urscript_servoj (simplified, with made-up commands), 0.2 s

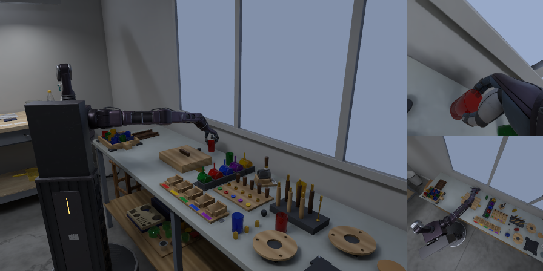R joints 76 78 -95 37 79 -45 42, 375 -740 91, 0 0 -100, 32 -95 0, 40, tips 13 12 104, 20 65 105, 5 65 105, -8 34 49, -18 34 44. Torso joints 642. Base. Camera -1444 -608 732, 95 -4 -31, -5 -100 -2
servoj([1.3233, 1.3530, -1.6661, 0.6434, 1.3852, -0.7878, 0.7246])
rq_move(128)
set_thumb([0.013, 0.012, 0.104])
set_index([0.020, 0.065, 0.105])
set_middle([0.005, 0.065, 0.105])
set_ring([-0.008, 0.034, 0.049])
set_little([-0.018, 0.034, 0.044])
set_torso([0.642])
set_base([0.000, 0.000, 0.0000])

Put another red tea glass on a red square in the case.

servoj([1.4586, 1.4521, -1.6341, 0.9001, 1.2019, -0.9355, 0.8274])
rq_move(175)
set_thumb([0.014, 0.028, 0.102])
set_index([0.020, 0.057, 0.104])
set_middle([0.005, 0.058, 0.104])
set_ring([-0.009, 0.035, 0.048])
set_little([-0.018, 0.034, 0.043])
